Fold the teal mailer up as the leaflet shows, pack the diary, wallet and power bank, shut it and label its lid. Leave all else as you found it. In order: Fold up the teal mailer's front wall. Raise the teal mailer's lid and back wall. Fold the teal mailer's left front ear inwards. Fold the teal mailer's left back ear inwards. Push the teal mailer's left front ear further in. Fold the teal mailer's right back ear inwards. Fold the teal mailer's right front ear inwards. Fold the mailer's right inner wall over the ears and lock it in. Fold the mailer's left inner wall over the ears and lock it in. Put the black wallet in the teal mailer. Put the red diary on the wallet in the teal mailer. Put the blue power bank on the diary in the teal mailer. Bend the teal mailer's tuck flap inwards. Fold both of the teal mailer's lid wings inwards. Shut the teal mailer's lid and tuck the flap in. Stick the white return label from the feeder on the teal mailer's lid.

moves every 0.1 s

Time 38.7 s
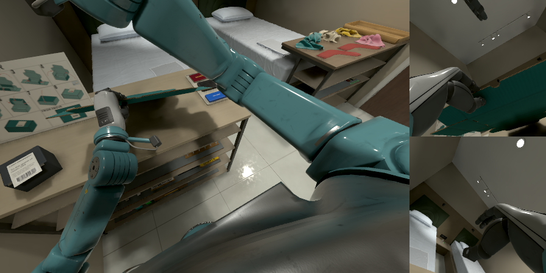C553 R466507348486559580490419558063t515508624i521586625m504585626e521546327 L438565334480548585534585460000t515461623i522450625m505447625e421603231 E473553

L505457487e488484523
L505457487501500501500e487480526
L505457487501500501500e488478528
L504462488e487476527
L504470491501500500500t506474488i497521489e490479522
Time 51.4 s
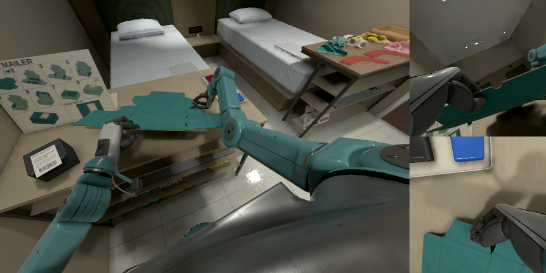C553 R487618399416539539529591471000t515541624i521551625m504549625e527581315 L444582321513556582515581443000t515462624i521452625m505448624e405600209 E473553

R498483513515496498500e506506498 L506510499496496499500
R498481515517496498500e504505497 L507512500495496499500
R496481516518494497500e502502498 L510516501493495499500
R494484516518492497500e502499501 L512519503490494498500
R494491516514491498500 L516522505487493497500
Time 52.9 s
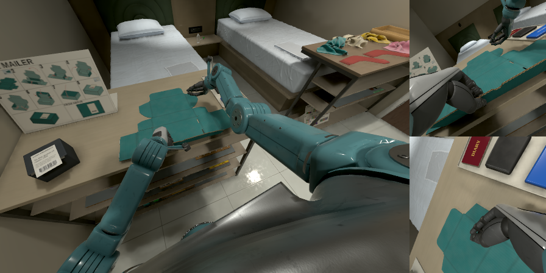C553 R479611412405530513533584544000t515541624i521551625m504549625e532572322 L464617330513596524542516411000t516464624i521452625m505449623e435604237 E473553

R504486487516489498500 L500507504493501497500e493493512
R505485486516488498500 L499503501496501499500e495496506
R506485488515488498500e517519491 L499501501
R507487489514487499500e525515495
R506488488514487499500e528512497 L500501501499500499500
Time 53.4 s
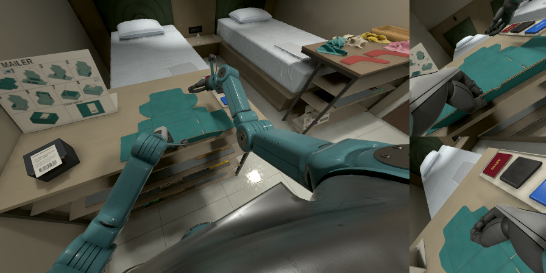C553 R482602404405532500521564574000t515541624i521551625m504549625e538585316 L464619331516597517541509409000t516464624i521452625m505449623e433602241 E473553

R506489487514486500500e527510497
R506491486514486500500 L500500500
R507491487513486501500
R507491486513486501500
R507492485513485501500 L500500499500500500500
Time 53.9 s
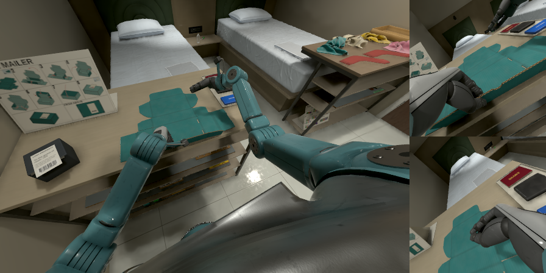C553 R485598396407534484501543590000t515541624i521551625m504549625e549589313 L464619331516597516541509409000t516464624i521452625m505449623e433602241 E473553

R508494484513485501500i500497499 L500500499501499501500t508470487i497519490m499507497
R508494483512485502500 L501500499502499501500
R508495482512484503500 L501501498
R509496481512484503500i499497499 L501501498502500501500
R509499479512485503500 L501501497504499502500
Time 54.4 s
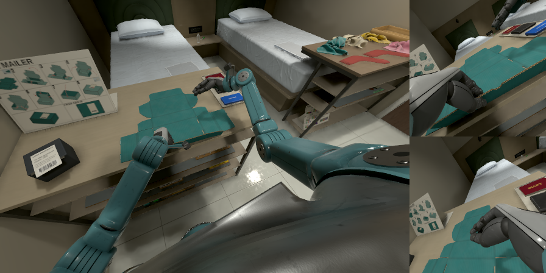C553 R490595386413536467473521594000t515541624i522551625m504549625e555592311 L465619330514597521542513410000t516463624i522452625m504449624e433603239 E473553

R510501477512486504500 L502500496506498503500
R511503475513486505500 L502500495508498503500
R512506474513486506500 L502501494509498504500
R511508473513487507500 L503502494511497505500
R511511475513487508500 L503502493512496505500
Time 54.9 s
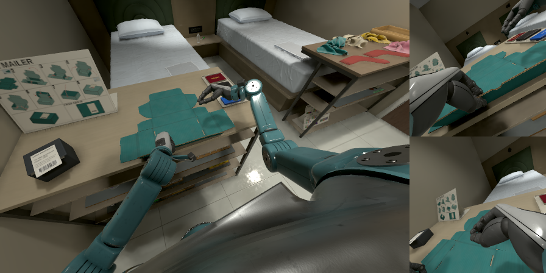C553 R495597373418537456452498588000t515541624i521551625m504549625e560597304 L466619328507593535543529415000t516463624i522452625m504449624e434606233 E473553

R510514476513487508500 L504502492513496506500
R509516478512487508500 L504503492514497506500
R509517478512488507500 L504503492515497506500e500505482
R508514482510490506500 L503503493513497505500
R505511487508492505500 L503502495509498504500
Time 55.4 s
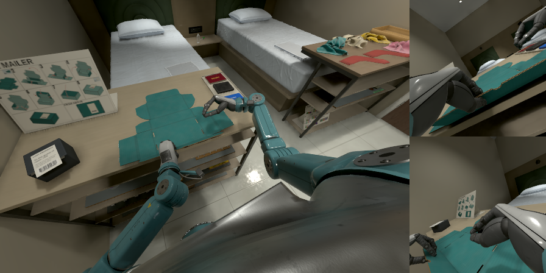C553 R501606361424537447436471572000t515541624i521551625m504549625e561600300 L467620325494581558544555429000t516463624i522452625m504449624e435609223 E473553

R502506493504495503500 L501502497505499502500
L500501499t507471486i497519490m501507496
L500500500500499500500
hold
hold
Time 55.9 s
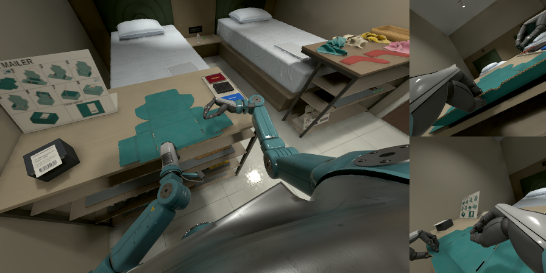C553 R501607359425537446435469569000t515541624i521551625m504549625e561600300 L467620324493579561544557431000t516463624i521452625m504449624e435610222 E473553

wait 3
Ri500498499
hold
Rt500502499
R500499501 L499500500499500500500
R498496506497503498500 L498499502496501498500
R495491511494507496500 L497498505492502496500
R493487517491510494500 L497497507488503495500
R492484520489511493500t500503499 L497497508486503494500
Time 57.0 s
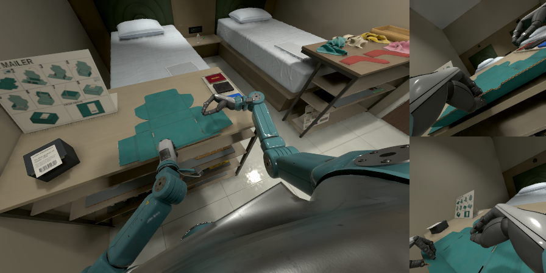C553 R500604363423537448438476575000t515541624i522551625m504549625e561599301 L467620325497584554544550425000t516463624i521452625m504449624e435609225 E473553

R491484522488512492500i500497499 L497497508486503494500
R491486523487512492500 L497497507486503494500
R490489524487512493500 L497498507487503494500
R489490525488513494500 L497498507488503495500
R489493525488513494500 L497499506490503496500e496492517
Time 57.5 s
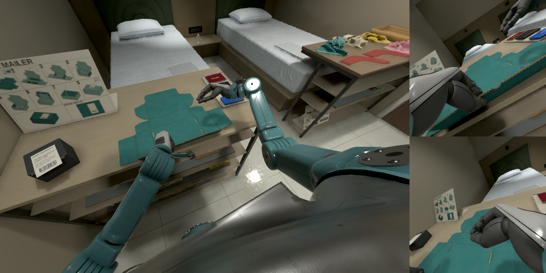C553 R494597375418537457454502589000t515541623i522551625m504549625e559595307 L465619328508594533543526414000t516463624i521451625m504449624e434605234 E473553

R489495524488513494500t501503500i499497499 L498499505491502496500
R490498523488514495500 L498499505492501497500
R491500521488514497500 L498500504493501497500
R492502520488514498500 L498500503495501498500
R492503518489514498500 L499500502496501498500t506470486m501506497
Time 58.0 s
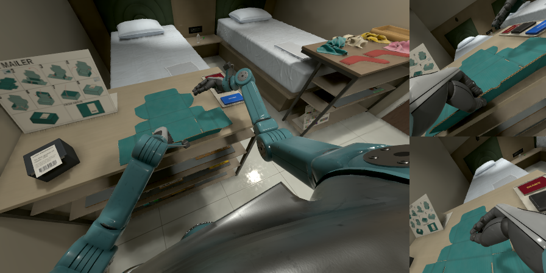C553 R489595389411535471480528594000t515541624i521551625m504549625e555591312 L464618330515597518542510410000t516463624i521451625m504449624e434602240 E473553

R493503514491512498500 L499500502497501498500
R495502510494510498500 L500500501498501499500
R497501506
R499500502499502500500
hold
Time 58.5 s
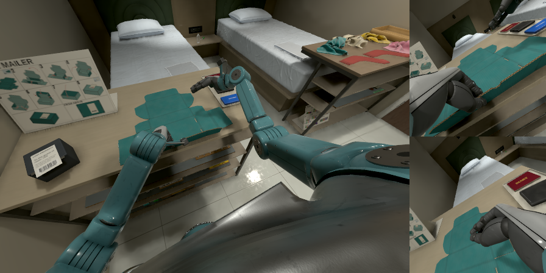C553 R486596394408535480494537593000t515541624i521551625m504549625e552590313 L464618331517597515541507409000t516463624i521451625m505450624e434602241 E473553

Ri500497499
hold
Rt500500499i499500500m500502500
Rt500490501i500511502m500508501
Rt500479501i501521501m499527503
Rt500477500i500522500m500521500
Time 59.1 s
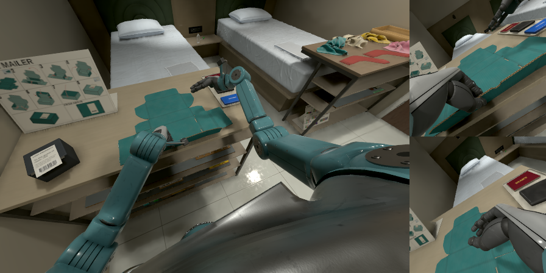C553 R486596394408535480494537593024t515527625i522566627m504567627e552590313 L464618331517597515541507409000t516463624i521451625m505450624e434602241 E473553

Ri499516499m500518499
hold
hold
hold
Lt505470485m500505497
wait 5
R505501504499501500500
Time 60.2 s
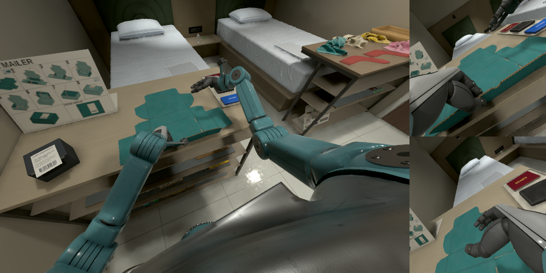C553 R486596394408535480494537593047t515516624i521577626m504578625e552590313 L464618331517597515541507409000t516463624i521451625m505449623e434602241 E473553

R513502509498502499500
R522502515497504499500
R528502519496505500500
R528502519495505500500
R522502515496504500500
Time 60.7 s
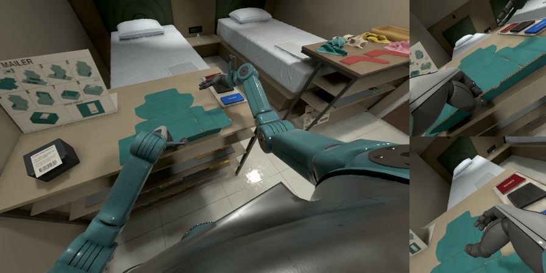C553 R497597402407534484500543590047t515516624i521577626m504578625e556586316 L464618331517597515541507409000t516463624i521451625m505449623e434602241 E473553

R514502509498503499500
R506501504
hold
R500500500500500500500
Lt505470486i498519490m500504498
Rt501498500i500502499m500501500 L498500500
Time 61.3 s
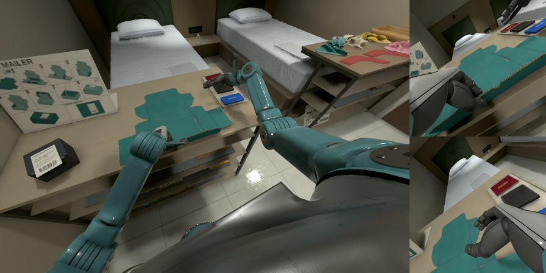C553 R501598404407534486503545589047t515516624i521577626m504578625e557584318 L464618331517597515541507409000t516463624i521451625m505449623e434602241 E473553

Rt501492500i500508499m500507500 L493497499502504501500
Ri500508500 L486493498506507502500e474498493
L480489497509510502500e461494489
R500500499499500500500t500498500 L476487497510512502500
R501499498496503500500 L476486496510512502500e471498480
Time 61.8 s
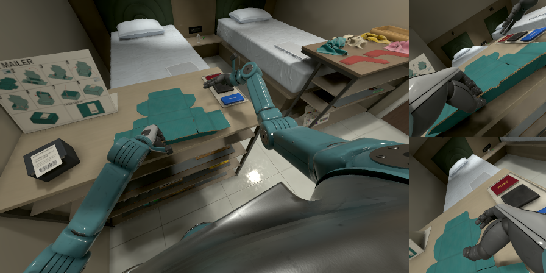C553 R501598404407534486503546589062t515508624i521585626m504585625e557584318 L455614330516595526526521406000t516463624i521451625m505449623e421600237 E473553

R503498496492507500500 L478484495511510502500
R505497494489510500500 L483478494513507503500
R506497492487511500500 L486471493514504503500
R506496492486512501500 L489468492514501502500
R506496493485512501500 L491467491515500501500
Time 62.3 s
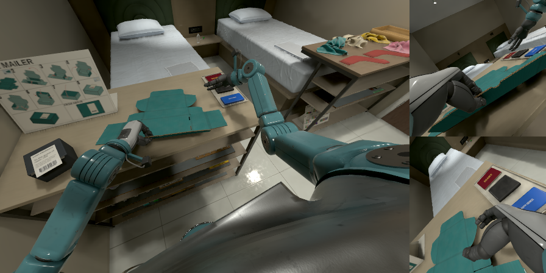C553 R503596401405532495517562577062t515508624i521585626m504585625e558587315 L448601328515588544517542411000t516462624i521451625m505449624e411600227 E473553

R505496493485512500500 L492466491515499501500
R505497492485512500500 L491467492515499502500
R505497492485512500500 L491467492515499502500
R505497493485511501500 L492468492514499501500
R505496493486511501500 L493471493513499501500
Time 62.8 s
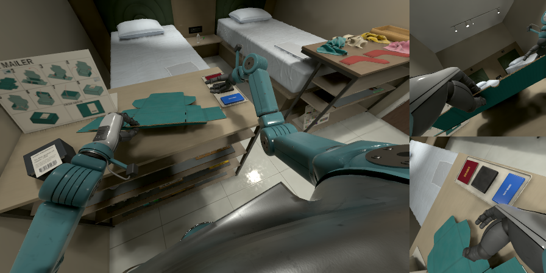C553 R507594397405531509531581549062t515508624i521585626m504585625e558588314 L443581324512572568517567427000t516461624i521450625m505448624e409601219 E473553

R505496493486512500500 L495478495510499501500
R505496493485512500500 L497488497506499501500
R504496493485512500500 L499496499t504472486i498521489m500506497
R505497493485512500500
R505496493486511500500
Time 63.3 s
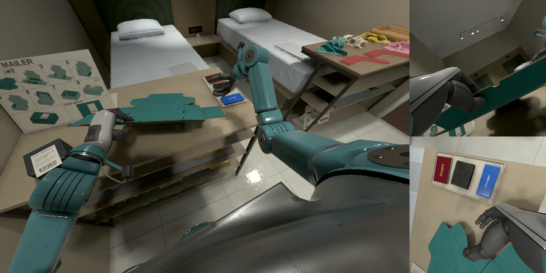C553 R509592394409535521539590518062t515508624i521585626m504585625e556587315 L442577323510567574516572432000t515461623i521450625m504447624e409601217 E473553

R505496493486511500500
R504496493485512500500
R504495493485512501500e497494506
R505496493485511501500e503493506 Le496498500
R506496493486511500500e506492506
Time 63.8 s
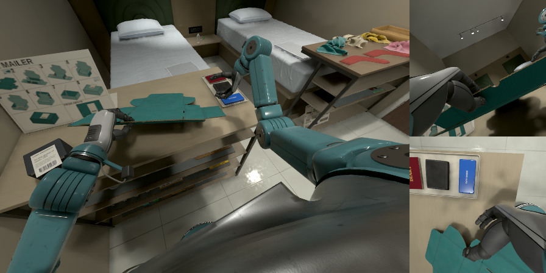C553 R512590391413540529539592488062t515508624i521585626m504585625e554584318 L442577323510567574517572432000t515461623i521450625m504447624e408601217 E473553

R504497493486511500500e506492506
R501503494487511500500e501495504
R497511497489509500500
R492520501493505500500
R488527504497502500500
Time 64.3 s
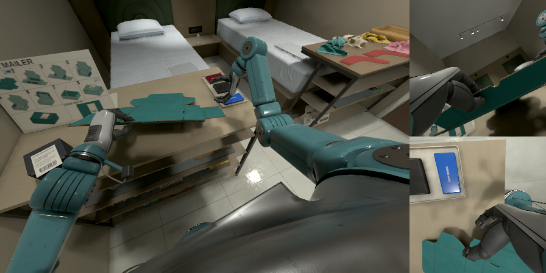C553 R512594389419547534534587464062t515508624i521585626m504585625e554583319 L442577323510567574516572432000t515461623i521450625m504447624e408601217 E473553

R487528505
R489524505
R494515503
hold
hold
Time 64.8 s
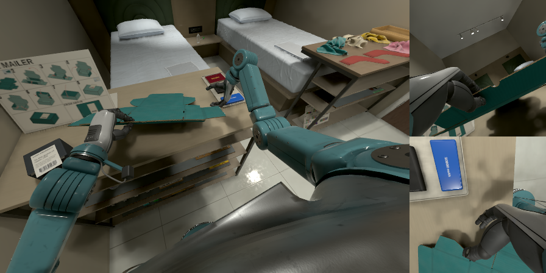C553 R507604391419547534534586463062t515508624i521585626m504585625e551584318 L442577323510567574516572432000t515461623i521450625m504447624e408601217 E473553

hold
R491505502501500499500t500506500i500495500m500495500
R481511504502500499500i500491500
R476514505502500498500t500506500i500496500m500495500
R476513505502500498500t500504500i500495500m500495500
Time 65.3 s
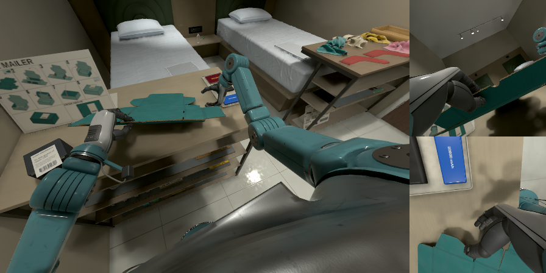C553 R500609393420548535536586465050t515514624i521579626m504580625e548584318 L442577323510567574516572432000t515461623i521450625m504447624e408601217 E473553

R477513505502500498500t500499500i500499500m500499500
R477514505503500498500t500507499i500494499m500498499
R478513506t500501500i500499500m500498500
R479510507501500499500t500505500i500496500 Lm500508496
R482508508501500499500t500500501i500501500
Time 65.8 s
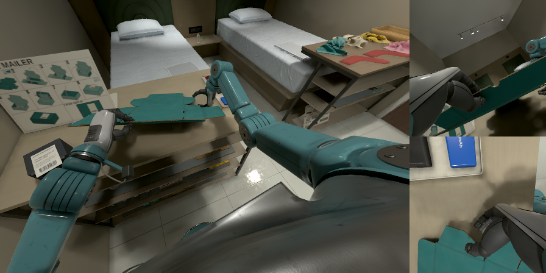C553 R488615396421549536539586468042t516518624i521574625m504576625e540581319 L442577323510567574516572432000t515461623i521450625m503447624e408601217 E473553

R484506508
R485506508 Lt505473487
R486506507
R488505507
R489504506
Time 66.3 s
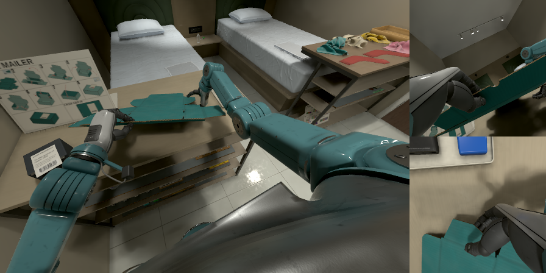C553 R482618400421549537539587468043t515518625i521576625m504576625e534574322 L442577323510567574516572432000t515461624i521450625m503448624e408601217 E473553

R489504506
R490504506
hold
R498501501
hold
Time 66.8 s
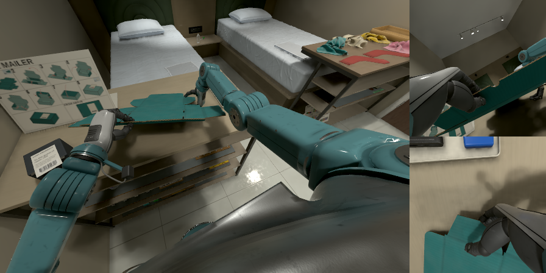C553 R478620402421549537539587468043t515518625i521576625m504576625e530567324 L442577323510567574516572432000t515461624i521450625m503448624e408601217 E473553

hold
Rt500503500i500498500m500497500
Rt500506500i500495500m500495500
Rm500495500
Rt500505500i500496500m500495500
Rt500505500i500496500m500495500
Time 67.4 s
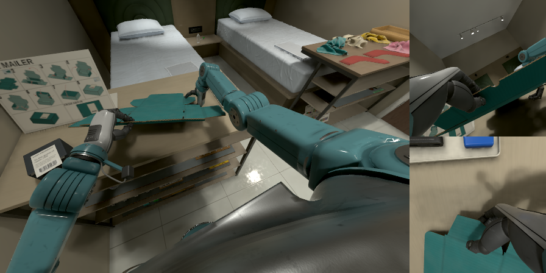C553 R478620402421549537539587468031t516524625i521570625m504569625e530567324 L442577323510567574516572432000t515461624i521450625m503448624e408601217 E473553

Rt500505500i500496500m500495500
Rt499506500i500496500m500495500
Rt499506500i500496500m500495500
Rt500505500i500496500m500495500
Rt500506500i500495500m500495500
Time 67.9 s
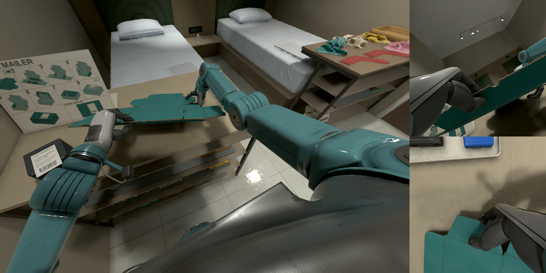C553 R478620402421549537539587468015t515532625i521564625m504561626e530567324 L442577323510567574516572432000t515461624i521450625m503448624e408601217 E473553

Rt500506500i500495500m500495500
Rt500506500i500495500m500494500
Rt500501499i500495500m500494500
Ri500495500m500494500
Ri500495500m500495500
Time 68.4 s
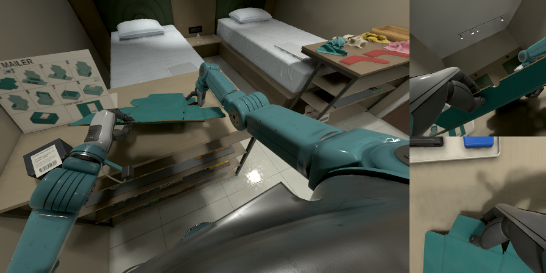C553 R478620402421549537539587468004t515536624i521556626m504552626e530567324 L442577323510567574516572432000t515461624i521450625m503447624e408601217 E473553

Ri500495500
Rt500503499i500498499m500499499
Rt501514495i500492496m501496497
Rt503525490i499486493m501493495
Rt504529487i499482491m501491495
